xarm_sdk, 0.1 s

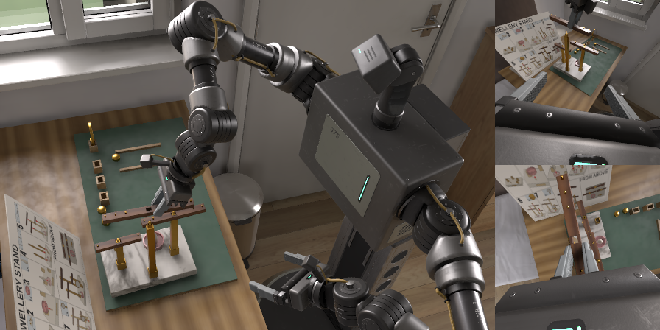R 562 -148 329, 41 -10 -91, -22 -98 1, 19. L 416 141 357, 33 -83 -46, -94 -30 -13, 110. Base. Camera 886 645 1503, -38 -53 -76, -87 49 9
right.set_servo_cartesian([562.5, -147.5, 329.4, 179.6, -25.1, -12.5])
right.set_gripper_position(145)
left.set_servo_cartesian([415.7, 140.8, 356.7, -164.5, -61.5, -86.0])
left.set_gripper_position(850)
base.move(0.0, 0.0, 0.0)

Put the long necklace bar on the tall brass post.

right.set_servo_cartesian([565.8, -135.0, 327.5, 180.4, -25.1, -9.0])
right.set_gripper_position(0)
left.set_servo_cartesian([415.6, 140.6, 356.8, -164.4, -61.5, -86.0])
